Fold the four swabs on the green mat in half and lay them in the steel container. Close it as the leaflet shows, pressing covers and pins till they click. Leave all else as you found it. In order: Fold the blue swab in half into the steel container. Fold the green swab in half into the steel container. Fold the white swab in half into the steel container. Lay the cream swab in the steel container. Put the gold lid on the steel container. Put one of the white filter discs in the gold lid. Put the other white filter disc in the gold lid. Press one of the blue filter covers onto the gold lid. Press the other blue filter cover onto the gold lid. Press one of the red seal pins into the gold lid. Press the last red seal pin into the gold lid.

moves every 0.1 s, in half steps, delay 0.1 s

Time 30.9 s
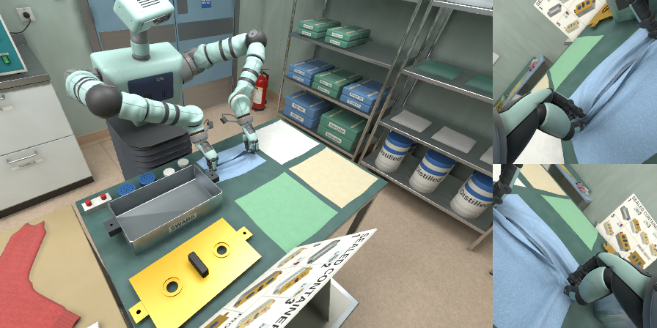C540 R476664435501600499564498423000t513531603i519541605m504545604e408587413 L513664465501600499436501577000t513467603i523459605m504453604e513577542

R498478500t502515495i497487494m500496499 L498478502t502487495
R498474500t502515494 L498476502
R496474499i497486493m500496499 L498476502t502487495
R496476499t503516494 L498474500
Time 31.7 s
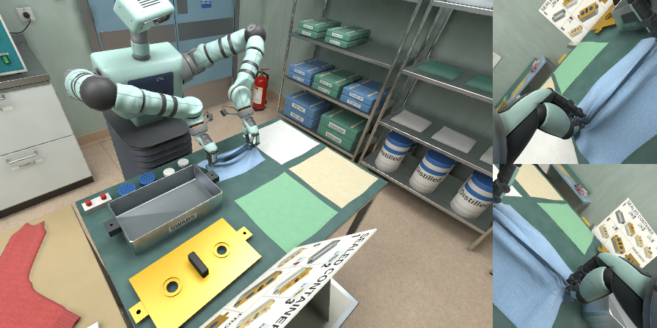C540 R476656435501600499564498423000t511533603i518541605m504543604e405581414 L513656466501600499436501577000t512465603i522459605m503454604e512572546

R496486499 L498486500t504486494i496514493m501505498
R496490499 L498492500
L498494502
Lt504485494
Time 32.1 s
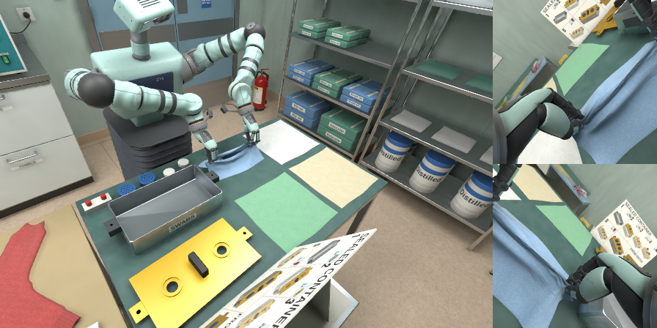C540 R476653435501600499564498423000t512533603i518541605m504542604e405579414 L513653466501600499436501577000t511465603i519459605m504454604e511571547

Lm500506498
hold
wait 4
R496492501 L498490500
R496484501 L498484502
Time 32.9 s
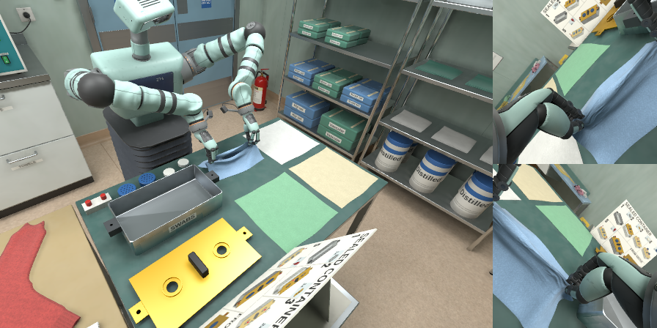C540 R476653435501600499564498423000t512533603i518541605m504542604e405579414 L513653466501600499436501577000t511465603i520459605m504455605e511571547

R496476501 L496476501
R496468501 L496468501
R494460501 L497460504
R494456501 L497456504e497494516
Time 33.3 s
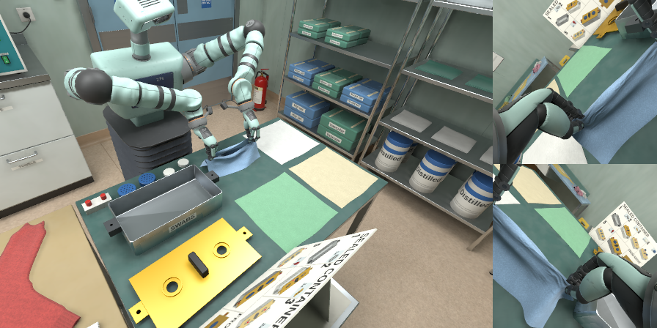C540 R476649436501600499564498423000t511533603i518541605m504542604e403576414 L513648466501600499436501577000t511465603i520459605m504455605e511569549

R494454501 L493454503
R490454500 L491454505
R484456501 L487456506
R479458502 L483458505
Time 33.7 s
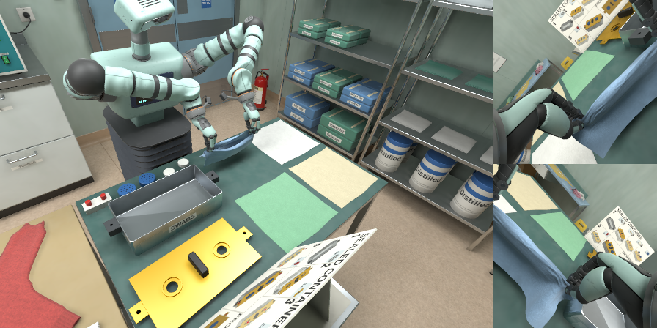C540 R475639436501600499564498423000t512533603i518541605m504542604e400571415 L512639467500600499436501577000t511465603i520459605m504455605e509567554

R479464502 L481464505500498500500
R482470501 L481470505
R484478501 L487476504
R487484502 L489484502
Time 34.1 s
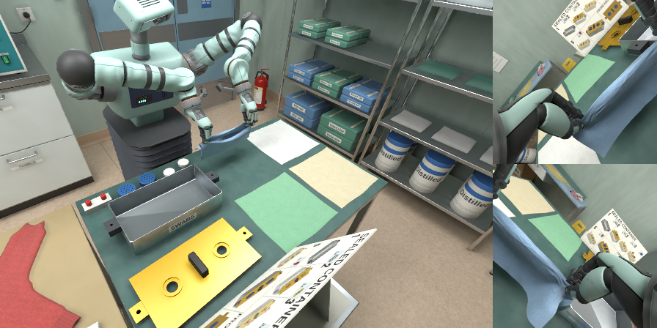C540 R471632436501600499564498423000t512533603i518541605m504542604e396566415 L508631468500600499436501577000t511465603i520459605m504455605e508564556

L494490501
R496496499 L498496502
hold
hold
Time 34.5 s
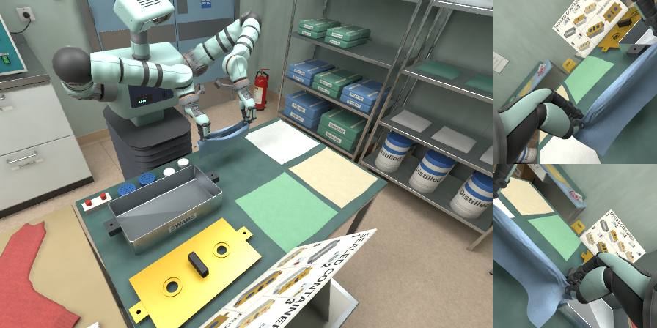C540 R470630437501600499564498423000t512533603i518541605m504542604e395565415 L507629468500600499436501577000t511465603i520459605m504455605e507564557

hold
hold
hold
hold
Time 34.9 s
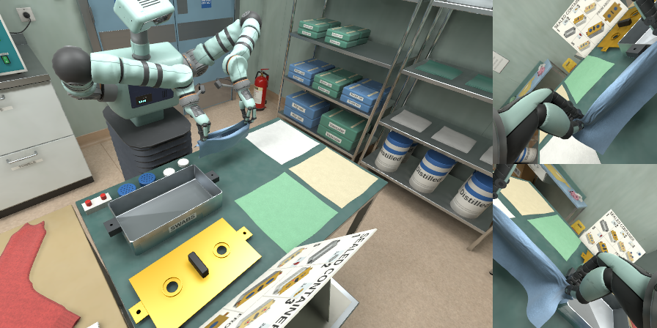C540 R470630437501600499564498423000t512533603i518541605m504542604e395565415 L507629468500600499436501577000t511465603i520459605m504455605e507564557

hold
hold
hold
hold
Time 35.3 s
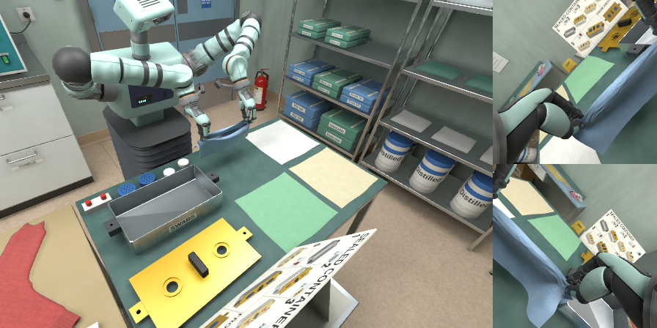C540 R470630437501600499564498423000t512533603i518541605m504542604e395565415 L507630468500600499436501577000t511465603i520459605m504455605e507564557

hold
hold
hold
hold
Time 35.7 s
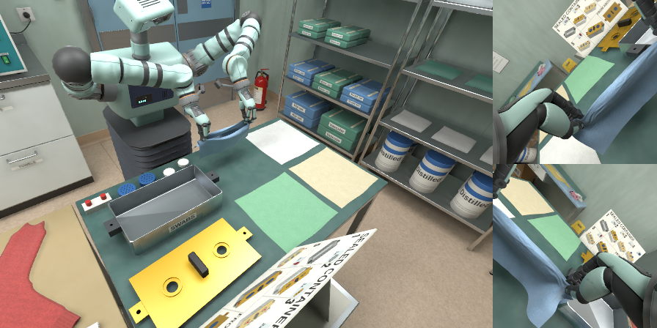C540 R470630437501600499564498423000t512533603i518541605m504542604e395565415 L507629468500600499436501577000t511465603i520459605m504455605e507564557

hold
R497498508 L499498508
R497498516500498500500 L497498518
R496500526 L497498528
R496500534 L498500536500498498500
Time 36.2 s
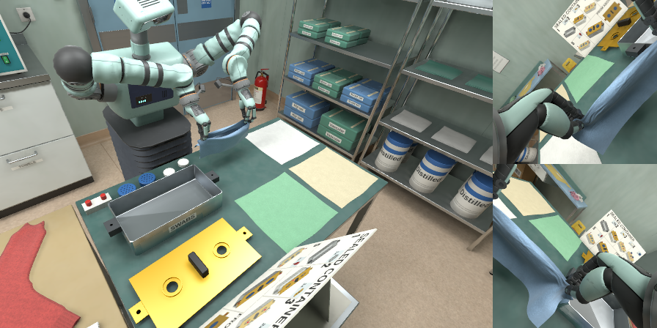C540 R470630438501600499564498424000t512533603i518541605m504542604e395564416 L507630469500600499436501577000t511465603i520459605m504455605e507564558

R496500544 L498500546
R497502550 L497500552
R497502554 L498500557
R497500552502498500500 L499502555
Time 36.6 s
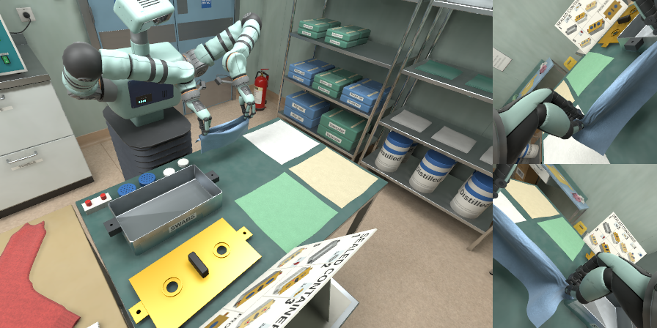C540 R470630447501600498565498424000t512533603i518541605m504542604e400563420 L507630479501600499435502576000t511465603i520459605m504455605e508568568

R496500546 L498502548500498500500
R495502538 L497500540
R495500528 L497498530
R497498520e513508506 L497498520
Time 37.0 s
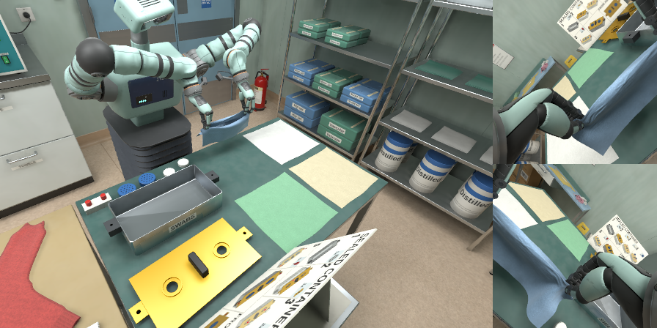C540 R470631458501600499565499424000t512533603i518541605m504542604e405562425 L507631489501600498435502576000t511465603i520459605m504455605e509575580

L498498510
R498500502
hold
hold
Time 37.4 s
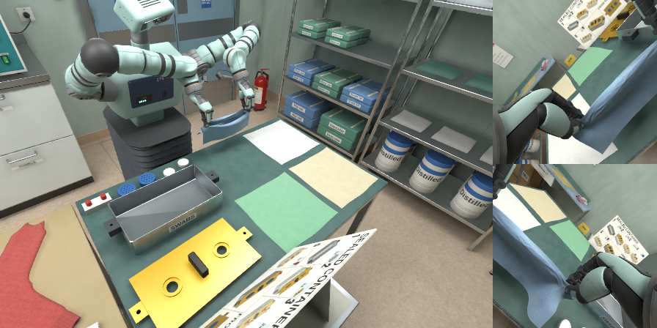C540 R470631460501600499565499424000t512533603i518541605m504542604e407563426 L507631492501600499435502576000t511465603i520459605m504455605e509578583

hold
B500497500
B501489500
B503479500
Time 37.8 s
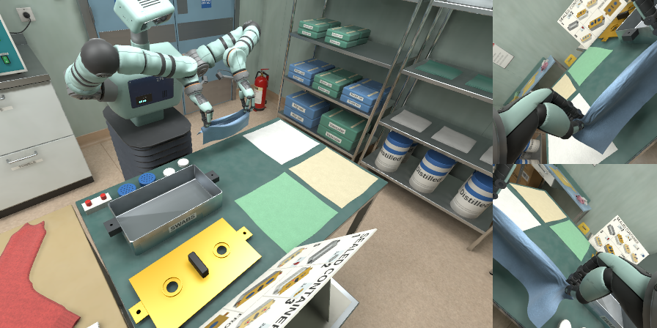C540 R470631460500600499565499424000t512533603i518541605m504542604e406563426 L507631492501600499435502576000t511465603i520459605m504455605e508578582

R489498492500500498500 B504469500
B505459500
B506451500
B507445500
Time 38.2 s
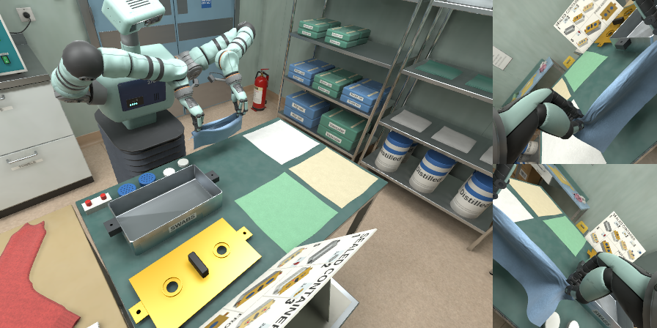C540 R461631450501600499565499424000t512533603i518541605m504542604e397563415 L498631482501600499435501576000t511465603i520459605m504455605e499577572

B508441499
B508437499
B508435500
B508435500
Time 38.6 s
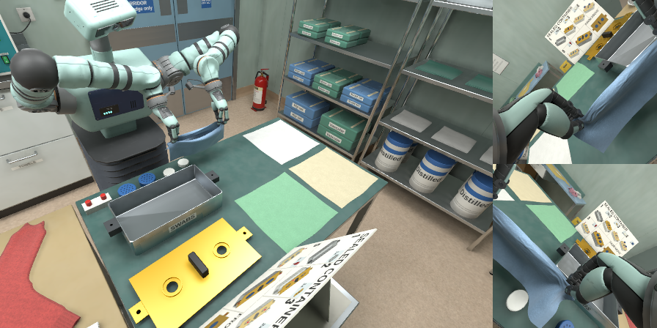C540 R443631431501600499565499424000t512533603i518541605m504542604e379563396 L480631462501600499435502576000t511465603i520459605m504455605e482578553

B508437500
B507441500
B506447500
B506453499
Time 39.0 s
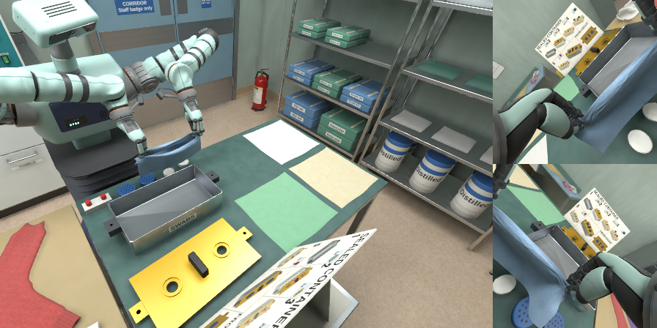C540 R423631409501600499565499424000t512533603i518541605m504542604e360563376 L460631441501600499435501576000t511465603i520459605m504455605e462578532

B505461499
B504470500
B503480500
B501491500
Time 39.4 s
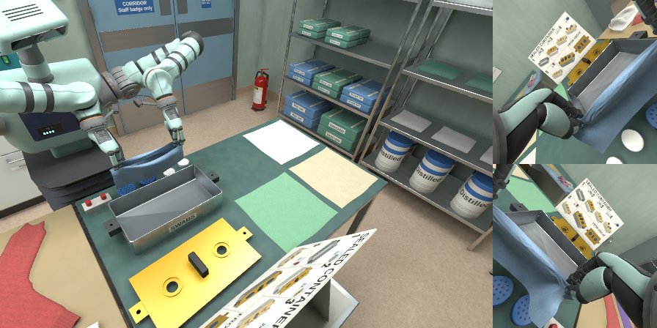C540 R411631396501600499565499424000t512533603i518541605m504542604e348563362 L447631428501600499435501576000t511465603i520459605m504455605e450578519

hold
hold
hold
hold
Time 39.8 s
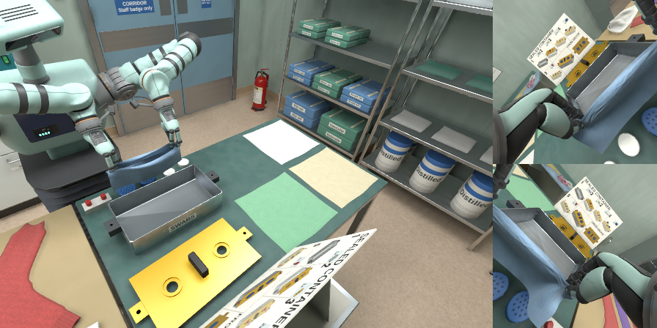C540 R410631395501600499565498424000t512533603i518541605m504542604e346563361 L447631427501600499435502576000t511465603i520459605m504455605e449578517

L494496497
hold
hold
hold
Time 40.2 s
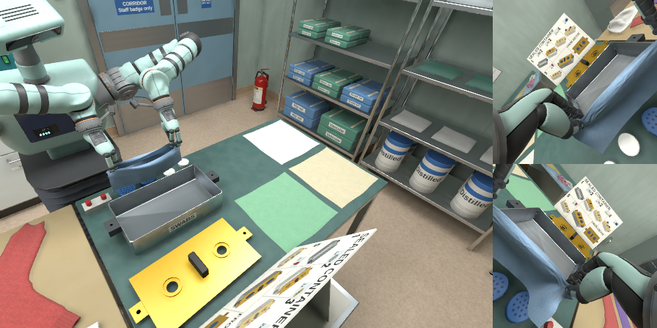C540 R409631395501600499565499424000t512533603i518541605m504542604e346563361 L446631426501600499435501576000t511465603i520459605m504455605e449578517

R498498502 L498496502
hold
hold
hold
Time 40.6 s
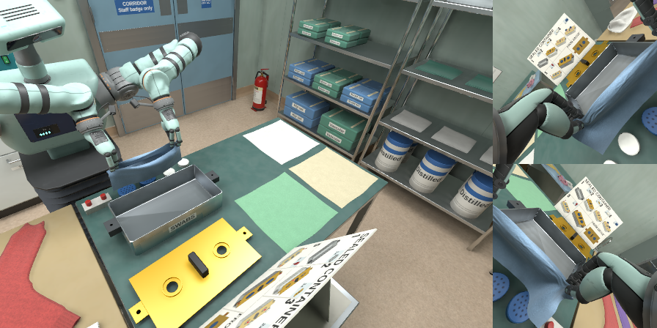C540 R410631395501600499565499424000t512533603i518541605m504542604e346563361 L446631427501600499435501576000t511465603i520459605m504455605e449578517

hold
hold
R501500496 L501500496
R504504490 L504504490
R505508485 L509508485
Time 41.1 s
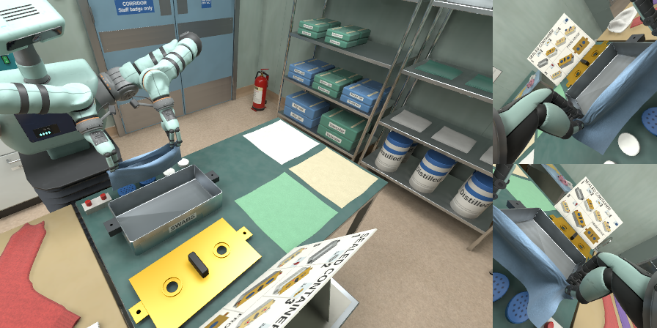C540 R410631395501600499565499424000t512533603i518541605m504542604e346563361 L446631426501600499435502576000t511465603i520459605m504455605e449577517

R510512479 L511510482
R515514474 L514514476
R517516473 L517516471
R520516469 L522516469
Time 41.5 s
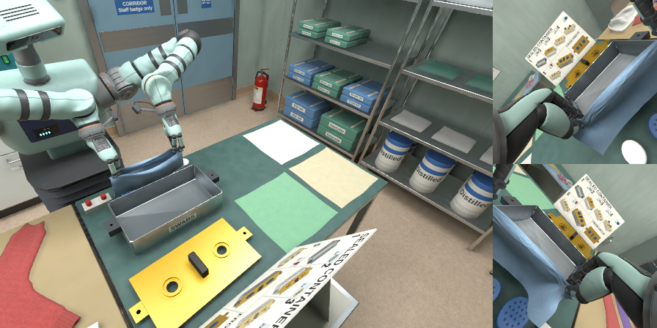C540 R413634390501600499565499424000t512533603i518541605m504542604e346565359 L449634422501600499435501576000t511465603i520459605m504455605e449574512

R522516469 L523516472
R521516471 L523514472
R521516471 L523514472
R521516471 L523516474
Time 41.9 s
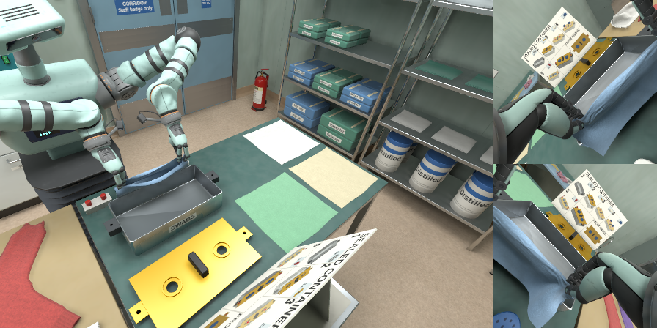C540 R418638384501600499565499424000t512533603i518541605m504542604e347569357 L455638415501600499435501576000t511465603i520459605m504455605e449570504

R521518471 L523516474
R521520471 L521518473
R521520471 L521520473
R521522473 L521520473
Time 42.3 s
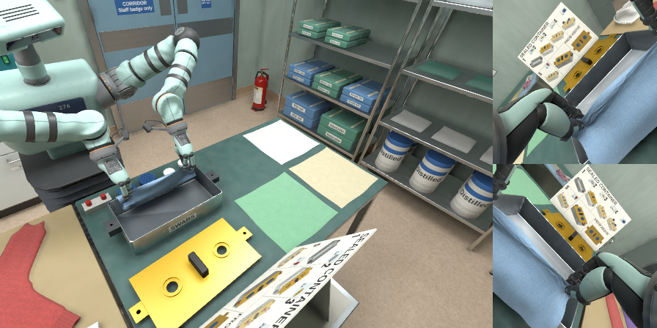C540 R423642378501600499565499424000t512533603i518541605m504542604e349573356 L460642409501600499435501576000t511465603i520459605m504455605e450569496

R519522473 L521520475e507508463
R519522475 L521522475e508512465
R518524477 L520524477
R516528478 L516526478
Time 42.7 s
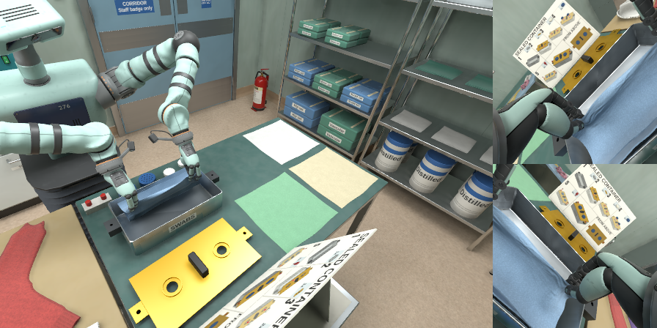C540 R428647372501600499565499424000t512533603i518541605m504542604e351578355 L465647403501600499435501576000t511465603i520459605m504455605e451570489

R514530480 L514530480
R511534482 L511532484
R509534485 L510534488
R506530491 L508530491
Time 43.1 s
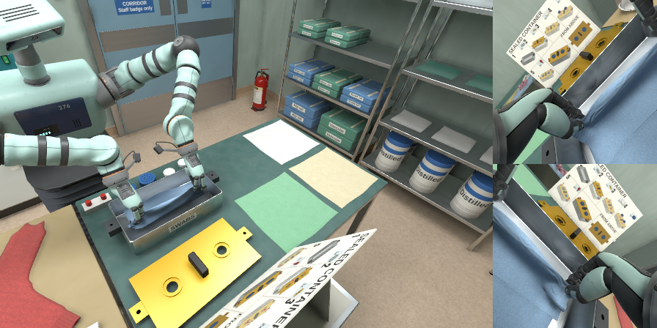C540 R432654367501600499565499424000t512533603i518541605m504542604e353584354 L469654399501600499435501576000t511465603i520459605m504455605e452572481

R505526493 L505524493
R503520494 L503518496
R501512494 L500512498
R498506498
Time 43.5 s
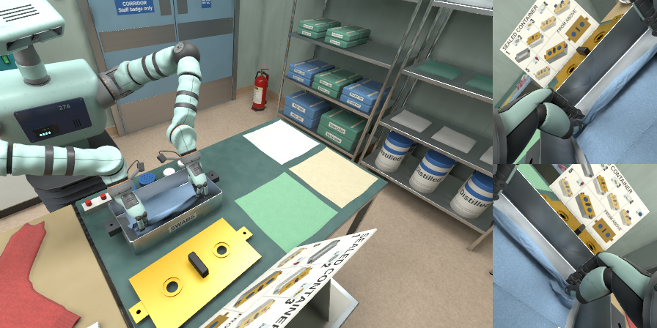C540 R434660365501600499565499424000t512533603i518541605m504542604e354588354 L470660397501600499435501576000t511465603i520459605m504455605e452575477

L498498500
hold
hold
R496492501 L496492501
R493486503 L495488503
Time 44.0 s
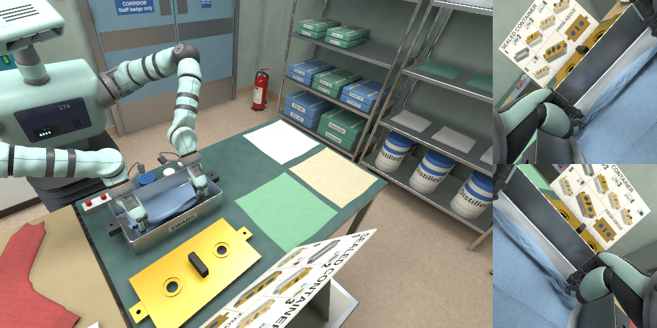C540 R434661365501600499565499424000t512533603i518541605m504542604e355589354 L471661397501600499435502576000t511465603i520459605m504455605e452575477

R491482505 L493482507e502500513
R491476507 L490476508
R490470510 L490472510
R486468512 L490468512
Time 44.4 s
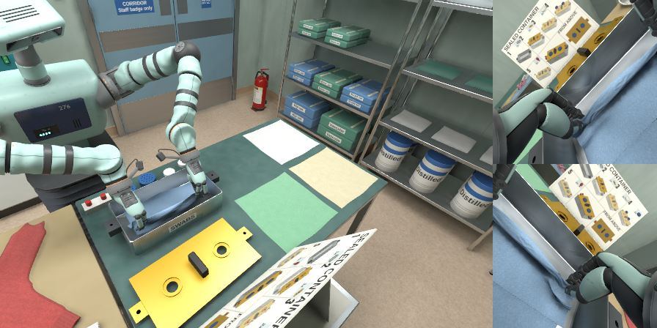C540 R433658366501600499565499424000t512533603i518541605m504542604e354587354 L470658398501600499435502576000t511465603i520459605m504455605e452574479

R483468513 L485468516
R483470515 L483470517
R483472515e490488496 L483472517
R481472517e490488496 L482472519
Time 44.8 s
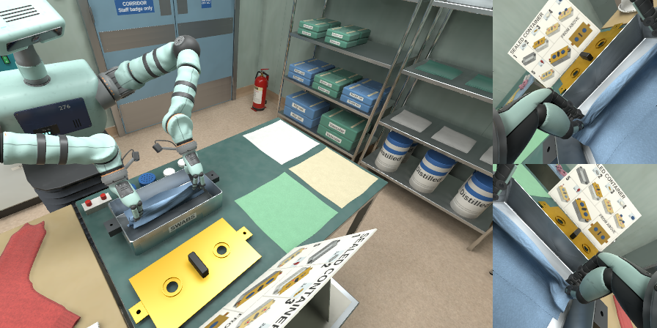C540 R430652369501600499565498424000t512533603i518541605m504542604e352582354 L467652401501600498435502576000t511465603i520459605m504455605e452571485

R480474519 L482474519
R480476521 L480476521
R478478521 L478478523
R478480523 L478480523
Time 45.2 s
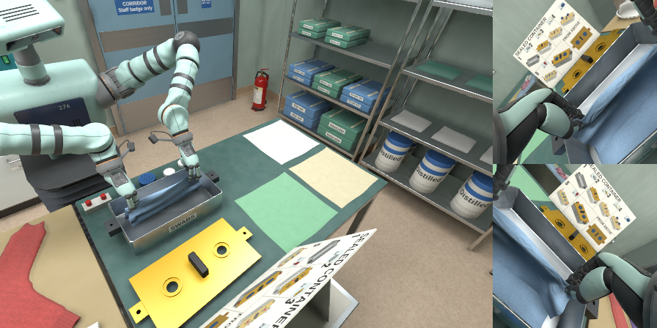C540 R427646373501600499565498424000t512533603i518541605m504542604e350578355 L463647405501600499435502576000t511465603i520459605m504455605e451570491

R477482524 L477482524
R476486522 L477486524
R478492521 L480492521
R483496517 L483496517
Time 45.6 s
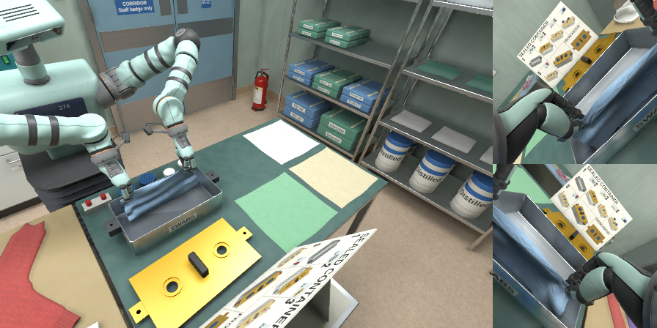C540 R422643379501600499565498424000t512533603i518541605m504542604e349574355 L459643410501600498435502576000t511465603i520459605m504455605e450570497

R486500512 L487500514
R488502508 L490500508
L493498505
hold
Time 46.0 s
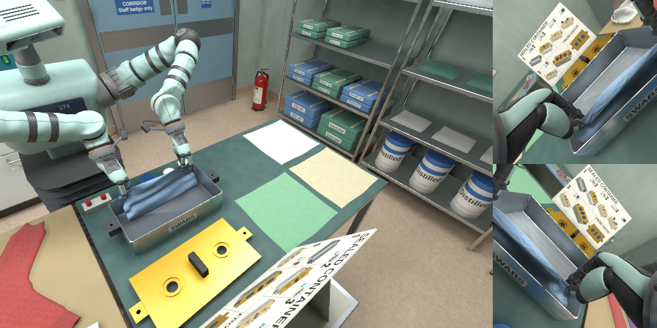C540 R420644382501600499565498424000t512533603i518541605m504542604e349573356 L456644413501600499435502576000t511465603i520459605m504455605e450570500

hold
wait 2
R498500500 L500500498
R500506498 L501504496
R501510494 L503506494
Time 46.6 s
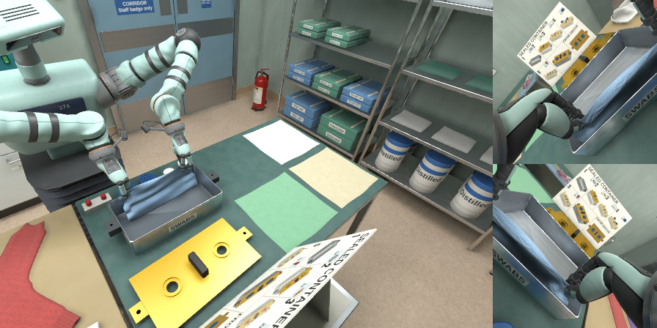C540 R420644382501600499565499424000t512533603i518541605m504542604e349573356 L456644413501600499435502576000t511465603i520459605m504455605e450570500

R503512492 L506510491
R506516489 L508514487
R506520487 L513514486e506506477
R506522487 L513516484e506508475
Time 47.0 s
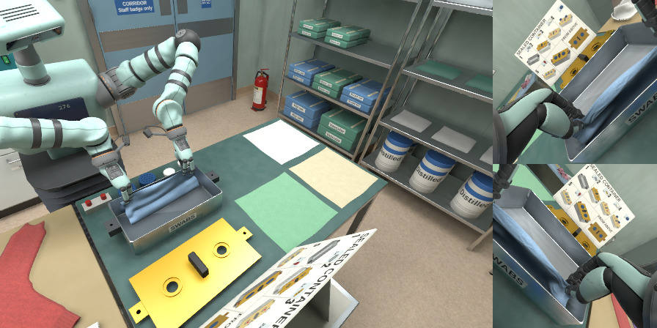C540 R421648380501600499565499424000t512533603i518541605m504542604e350576355 L459647410501600499435501576000t511465603i520459605m504455605e451570496

R508520487 L513516484
R508520487 L513516484
R506518487 L513516484
R506518489 L511520486
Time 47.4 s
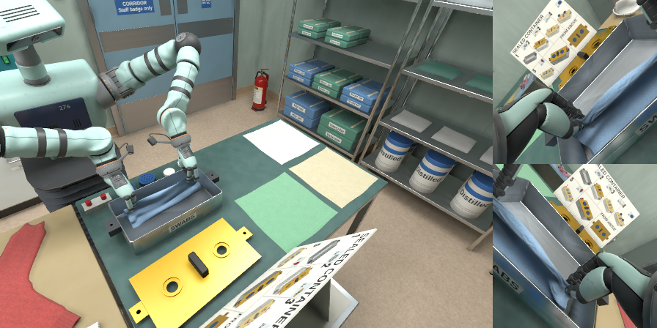C540 R424654377501600499565499424000t512533603i518541605m504542604e352580355 L462652407501600499435501576000t511465603i520459605m504455605e452571491

R508518489 L511520486
R508516487 L511520486
R506514487 L510520488
R504514489 L508518489
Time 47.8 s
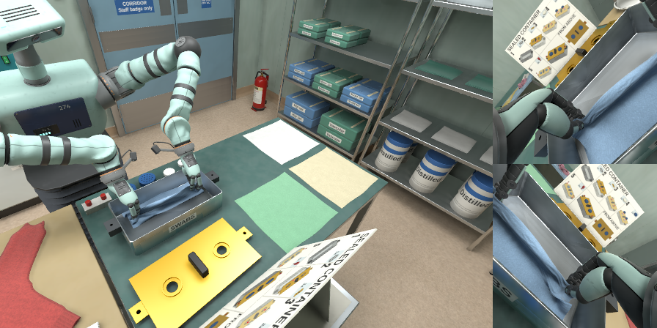C540 R426658374501600499565499424000t512533603i518541605m504542604e353584354 L465657403501600499435501576000t511465603i520459605m504455605e452573485

R503512492 L505514493
R503506494 L503508496
R501502496 L500506498
R498500500
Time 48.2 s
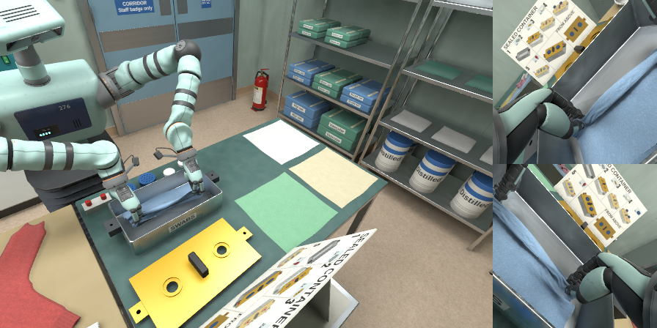C540 R428661372501600499565499424000t512533603i518541605m504542604e354586354 L467661401501600499435501576000t511465603i520459605m504455605e453574481

L498498500
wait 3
Rt502509497i498493497m500501500 Lt503491497i497507497m500502499
Rt502498500i499506500m500509501 Lt502503500i499496500m500494500
Rt501490501i500517501m499514501 Lt502512501i499485500m500489500
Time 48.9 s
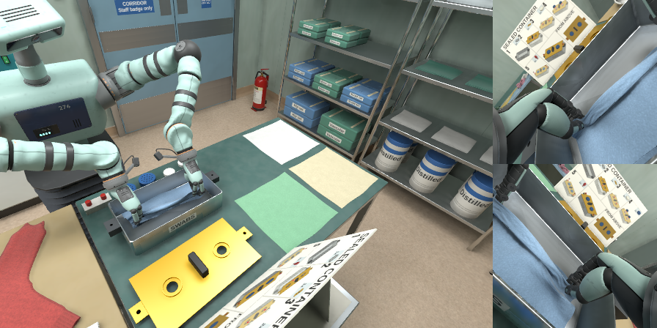C540 R428661372501600499565499424000t511533603i518541605m504543604e354587354 L467661401501600499435502576000t511465603i519458605m504454605e453575481

Rt502488501i500517500m499514501 Lt502514502i500483500m500489500
Rt501489502m500508501 Lt501513501i499486499
Rt500495501i500504500 Lt500506501i499494500
Lt500501500i499500500m500499500
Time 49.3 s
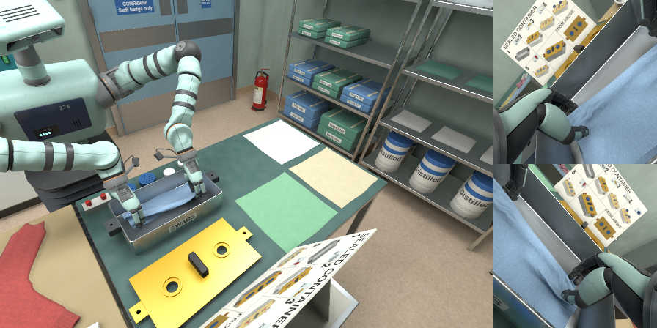C540 R428661372501600499565499424022t513522604i518558605m503557605e354586354 L467661401501600499435502576023t513478604i518442605m504443605e453575481

hold
hold
R498498500
R501498496 L500498498
R503498492 L503498496
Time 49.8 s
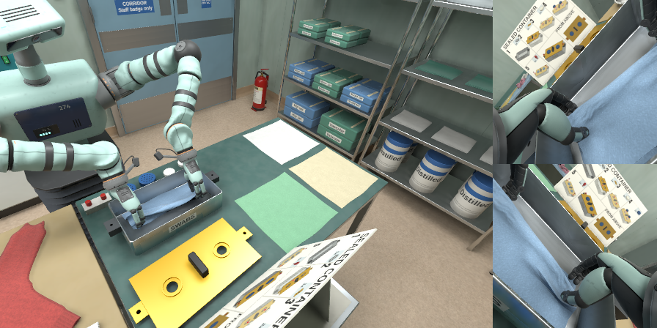C540 R428661372501600499565499424023t512522605i518557606m504557605e354587354 L467661401501600499435502576022t513478604i518443605m504443605e453575481

R508498487 L503498492
R511500484 L506498489
R516500478 L508500487
R518498477 L511498486
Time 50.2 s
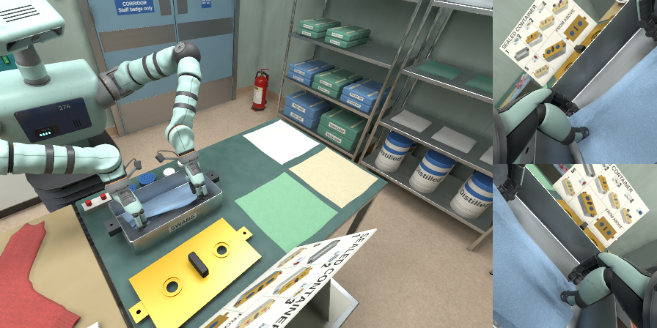C540 R431662369501600499565499424023t512522605i518557606m504557605e354588354 L469662399501600499435502576022t513478604i518443605m504443605e453575479

R516492480 L508492487e502508488
R511484486 L506484491e503506496
R503474492 L503472496
R498466500e493494495 L498464500
